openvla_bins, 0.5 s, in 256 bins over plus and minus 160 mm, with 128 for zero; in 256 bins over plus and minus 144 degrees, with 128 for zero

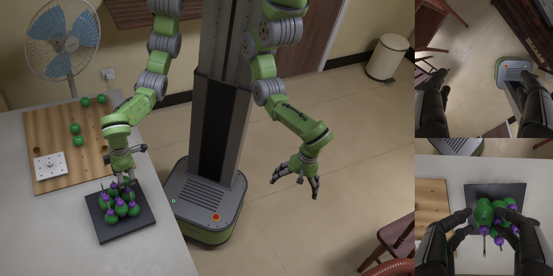R -288 136 1239, -8 67 74, 45 68 -57, 39, tips 19 -27 146, 18 28 146, -18 27 146, -18 -28 147. L 301 161 1249, -8 67 74, -93 -32 19, 126, tips 18 74 147, 18 -74 147, -18 -74 147, -18 74 147. Base. Camera 1993, 8 -67 -74

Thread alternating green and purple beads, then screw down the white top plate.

102 81 124 128 128 128 79 127 128 128 128 128 128 128 129 128 128 128 128 128 128 128 128 128 128 255 128 128 128 128 128 128 128 128 128 128 128 128 128 128 128
